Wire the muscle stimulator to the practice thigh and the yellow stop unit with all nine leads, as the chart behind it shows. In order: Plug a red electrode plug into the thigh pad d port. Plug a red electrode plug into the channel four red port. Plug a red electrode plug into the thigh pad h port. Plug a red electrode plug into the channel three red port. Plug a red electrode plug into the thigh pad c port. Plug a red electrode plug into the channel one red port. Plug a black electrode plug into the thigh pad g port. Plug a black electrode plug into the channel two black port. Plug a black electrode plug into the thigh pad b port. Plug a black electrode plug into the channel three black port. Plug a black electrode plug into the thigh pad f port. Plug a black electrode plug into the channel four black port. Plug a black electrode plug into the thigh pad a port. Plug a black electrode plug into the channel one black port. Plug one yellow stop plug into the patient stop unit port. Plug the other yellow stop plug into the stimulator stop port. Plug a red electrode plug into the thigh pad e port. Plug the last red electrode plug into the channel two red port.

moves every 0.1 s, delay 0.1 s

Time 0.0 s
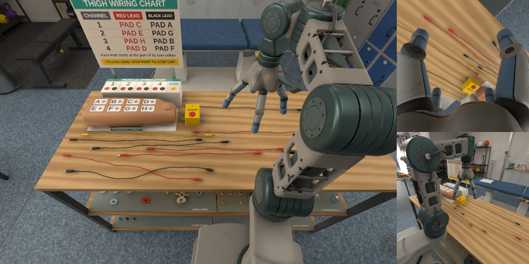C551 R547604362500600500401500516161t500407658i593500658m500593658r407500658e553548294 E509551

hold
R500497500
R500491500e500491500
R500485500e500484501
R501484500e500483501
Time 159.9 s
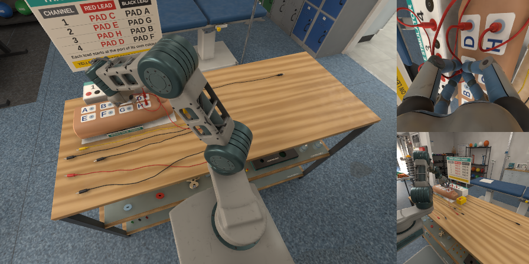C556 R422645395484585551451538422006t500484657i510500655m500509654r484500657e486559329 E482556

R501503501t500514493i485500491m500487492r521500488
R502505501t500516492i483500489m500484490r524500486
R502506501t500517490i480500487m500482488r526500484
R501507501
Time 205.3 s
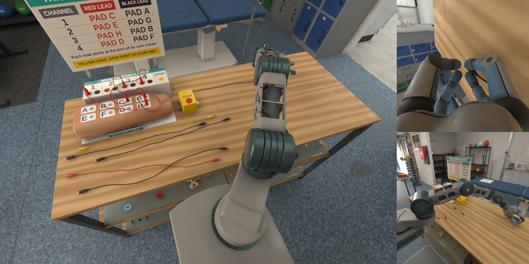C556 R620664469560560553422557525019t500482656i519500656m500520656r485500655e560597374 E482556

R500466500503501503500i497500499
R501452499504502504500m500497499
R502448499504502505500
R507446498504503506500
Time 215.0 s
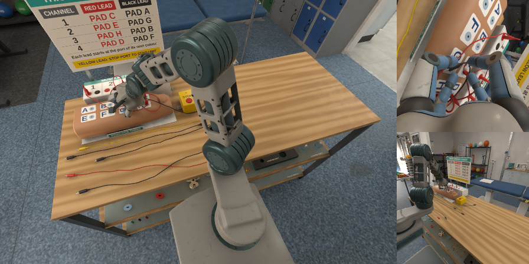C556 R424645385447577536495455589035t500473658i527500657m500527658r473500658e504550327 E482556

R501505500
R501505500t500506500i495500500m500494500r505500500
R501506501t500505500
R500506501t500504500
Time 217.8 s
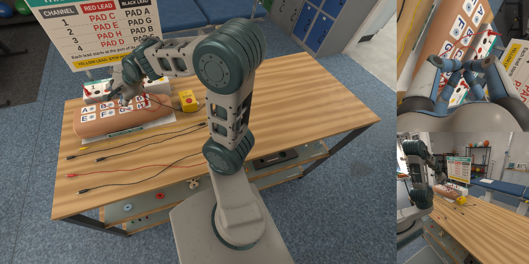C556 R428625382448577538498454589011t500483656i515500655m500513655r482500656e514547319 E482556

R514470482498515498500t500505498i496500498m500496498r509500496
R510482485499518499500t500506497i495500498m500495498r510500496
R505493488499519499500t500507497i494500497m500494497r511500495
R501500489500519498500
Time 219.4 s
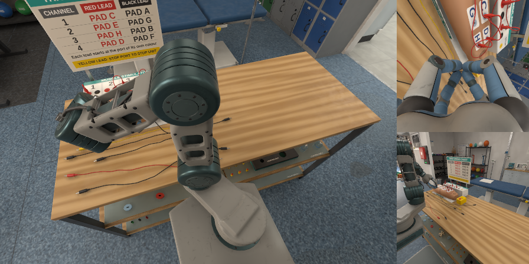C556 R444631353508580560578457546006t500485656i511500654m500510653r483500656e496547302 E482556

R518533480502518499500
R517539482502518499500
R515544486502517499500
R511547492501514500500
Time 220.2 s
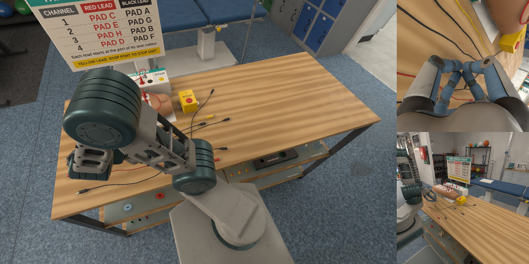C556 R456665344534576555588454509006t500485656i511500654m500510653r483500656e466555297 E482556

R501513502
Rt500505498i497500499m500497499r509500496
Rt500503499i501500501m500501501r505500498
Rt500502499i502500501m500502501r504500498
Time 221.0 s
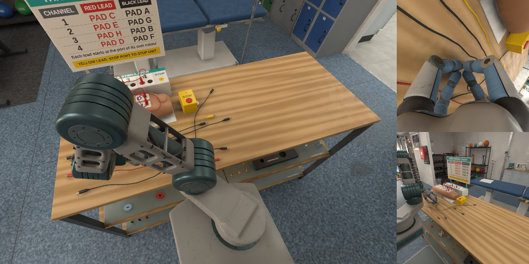C556 R456670344535577554589454508009t500484657i514500655m500512655r482500657e461558298 E482556

Rt500490500i512500502m500514502r492500500
R500498500t500490501i511500502m500512502r491500501
R500493500t500494501i507500501m500508501r494500501
R500488500t500498500
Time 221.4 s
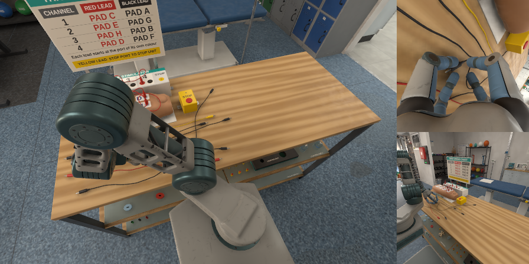C556 R456669344535577554589454508032t500474657i525500657m500525657r474500657e462558298 E482556

R500480500
R500475500
R501482500501500500500
hold
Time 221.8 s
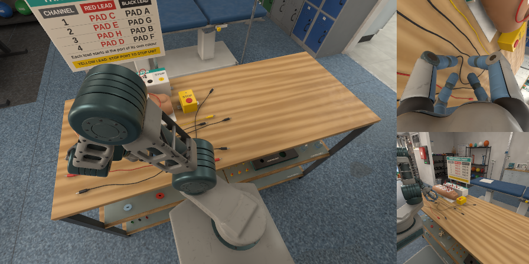C556 R456660344534577554589455508035t500473657i527500658m500527657r473500658e468554298 E482556

hold
hold
hold
hold
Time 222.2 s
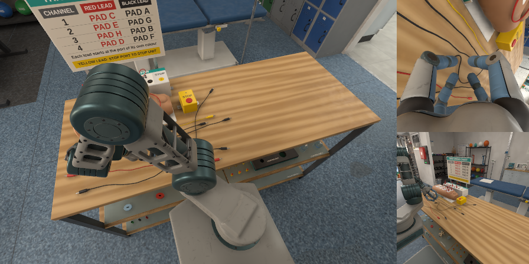C556 R456660344534576555589455508035t500473657i527500658m500527657r473500658e469553298 E482556

hold
hold
hold
hold
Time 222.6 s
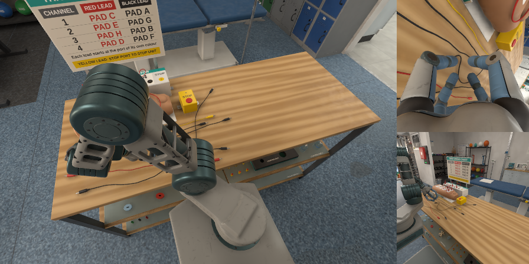C556 R456660344535576555589455507035t500473657i527500658m500527657r473500658e469553297 E482556

hold
R500496500
R500481500498496498500
R501466501496492495500
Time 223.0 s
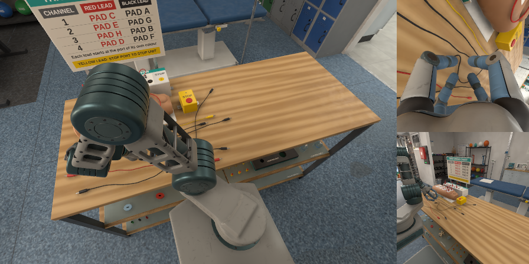C556 R456658344534576555588454508035t500473657i527500658m500527657r473500658e470553297 E482556

R504462505495488493500
R506467508494486491500
R509474511493486489500
R510480514494485489500
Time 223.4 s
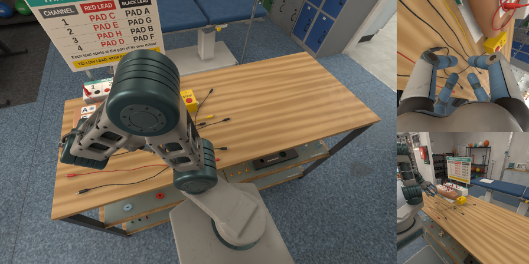C556 R458642347533578554578446531036t500473657i527500658m500527657r473500658e485548299 E482556

R511485515494485490500
R511488516494485490500
R510490517494485490500
R508492518494485490500
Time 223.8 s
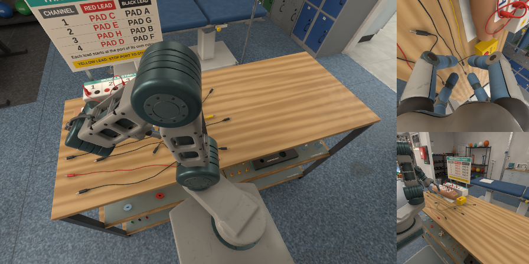C556 R462637353532578554562440550036t500473657i527500658m500527657r473500658e490547302 E482556

R509493518494485491500
R509493518494485491500
R510494519494485491500
R510495519494485490500
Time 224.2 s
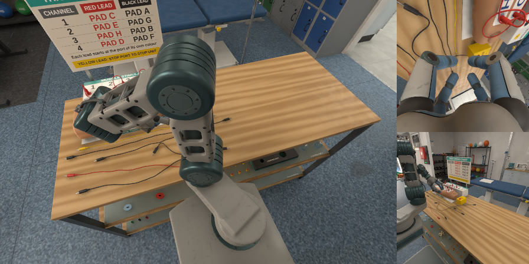C556 R466634362530579553537439570036t500473657i527500658m500527657r473500658e497547306 E482556

R511496518494484490500
R512496518494484491500
R513496518495485491500
R513497518495485491500
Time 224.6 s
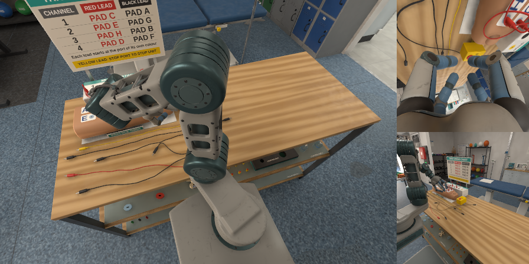C556 R471632369529580553514442580036t500473657i527500658m500527657r473500658e501547308 E482556

R513498517494484491500
R514498517494484491500
R515498517495485491500
R515498517495485491500
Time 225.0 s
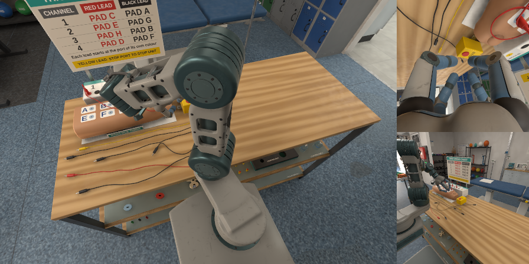C556 R477631377528580553483450585036t500473657i527500658m500527657r473500658e507547311 E482556

R515498516495484491500
R516499516495484491500
R516500515495485491500
R516499515495485490500
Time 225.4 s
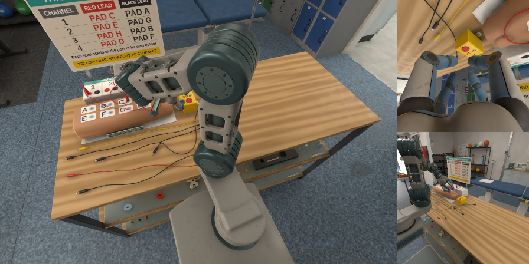C556 R483631384526581553460459582036t500473657i527500658m500527657r473500658e511546313 E482556

R515499515494484490500
R514500516494484491500
R514501517495484491500
R513501517495484491500
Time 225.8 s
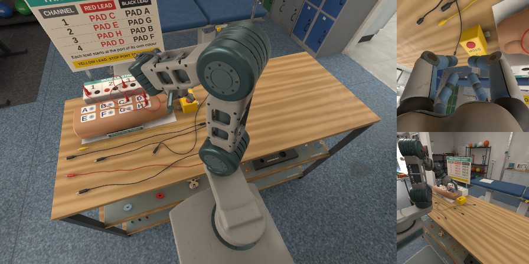C556 R489631390526581552437473573036t500473657i527500658m500527657r473500658e515547315 E482556

R513501517495485491500
R513501518496485492500
R513502518496484492500
R513502517495484491500
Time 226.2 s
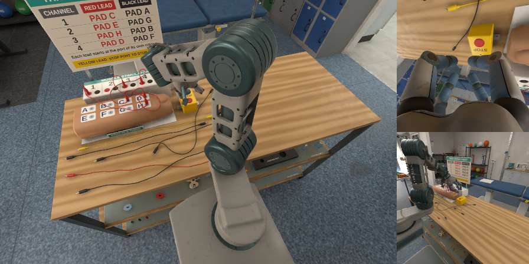C556 R496632399524582552417490555036t500473657i527500658m500527657r473500658e519547318 E482556

R512502517495484491500
R512503517496484491500
R513504517496484491500
R512505517495484491500
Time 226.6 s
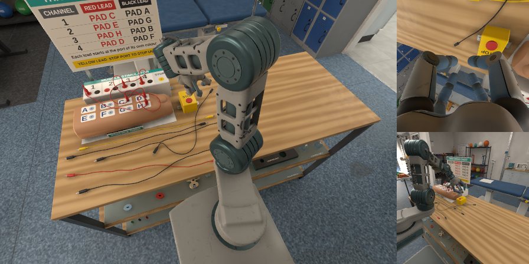C556 R500633406523582552407503536036t500473657i527500658m500527657r473500658e520547321 E482556

R512506517496484491500
R512507517496484492500
R512509517496484492500
R512511517496484491500
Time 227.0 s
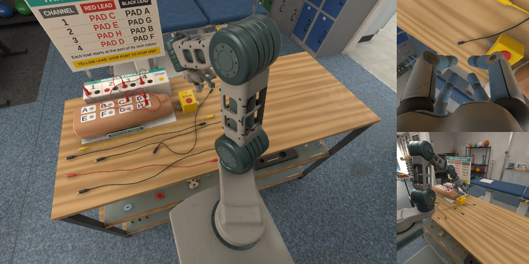C556 R506636413522583551402518512036t500473657i527500658m500527657r473500658e521548326 E482556

R511514515496484491500
R510517515496484491500
R510525514496484492500
R508532512496485492500
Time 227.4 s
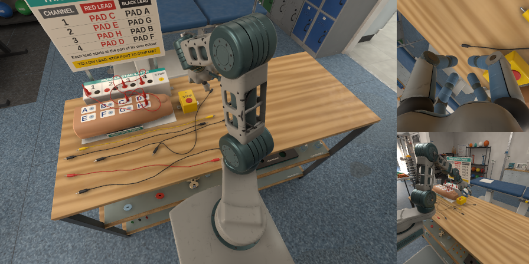C556 R510643420521584551406531487036t500473657i527500658m500527657r473500658e522550332 E482556

R505534508497487494500
R502531505498491496500
R501519502500495498500
hold
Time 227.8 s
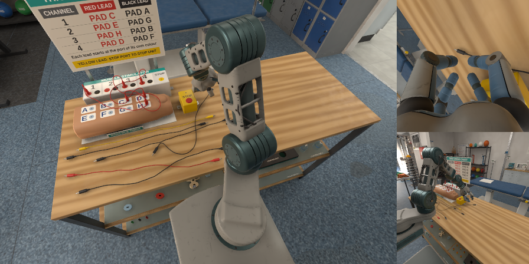C556 R512657423519584550412538470036t500473657i527500658m500527657r473500658e520554341 E482556

R499500499
hold
hold
hold
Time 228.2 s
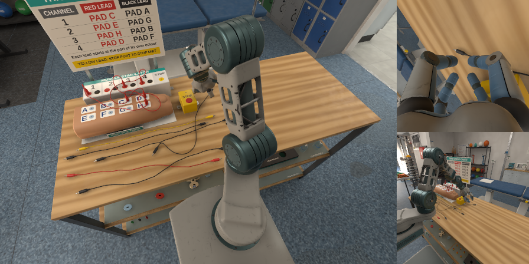C556 R512657423519584551413538470036t500473657i527500658m500527657r473500658e519555341 E482556

R505506509507500497500
R510512518513500495500
R510516520516499494500
R510515519517499494500
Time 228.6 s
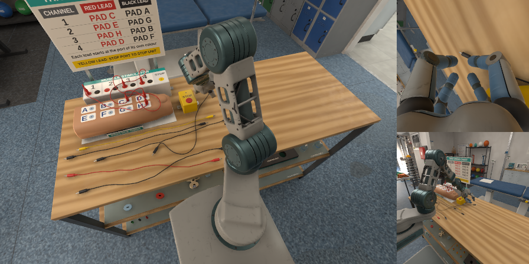C556 R515661429524574563415547476036t500473657i527500658m500527657r473500658e515559346 E482556

R509516516515499494500
R506516513511499495500
R503514508507499497500
R502511503
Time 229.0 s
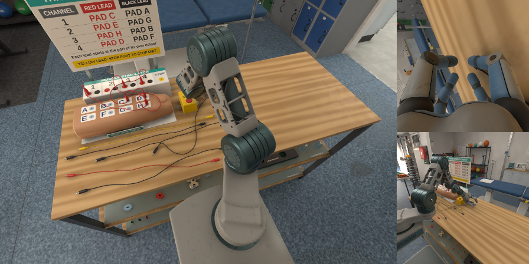C556 R518667435527562574419556483036t500473657i527500658m500527657r473500658e509566353 E482556

R501508500
R500506500
R500506500
R500507500t500504500i495500500m500496500r505500500
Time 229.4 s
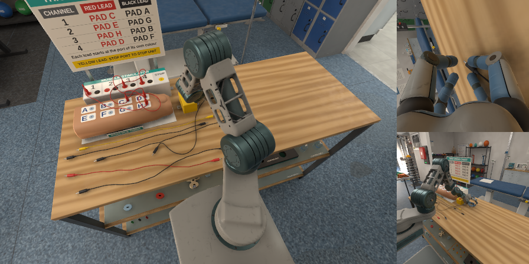C556 R518670436527560575419557484034t500473657i526500657m500526657r473500658e507569356 E482556

R501509500m500497501
R501510500t500504500i497500501m500498501r506500500
Rt500504500i503500502m500499502r506500500
R501507500t500504500m500500502r504500500
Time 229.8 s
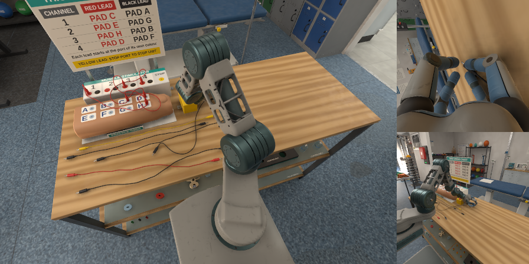C556 R518671436527560575419557484023t500477657i518500656m500519655r478500658e506571357 E482556

Rt500501500i501500501m500503501r502500499
Rt500502498i497500499m500499499r505500497
hold
Rt500501499
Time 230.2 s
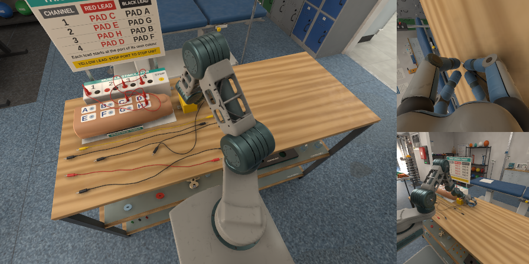C556 R518671436527560575419557484019t500480656i517500656m500518655r483500656e506571357 E482556

Rm500499500
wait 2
R501504500
R501500500t500499500i499500500m500500501r499500500
R501496500
R501491500
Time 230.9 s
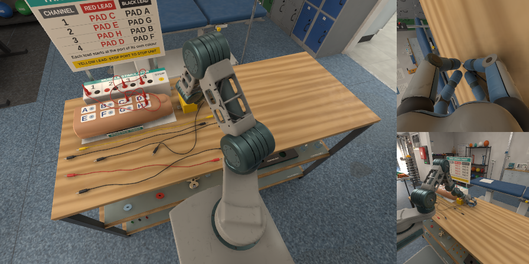C556 R518671435527560575419557484019t500481656i518500656m500518656r485500655e506570356 E482556

R500486500m500498499
R500482500
R500486500
hold
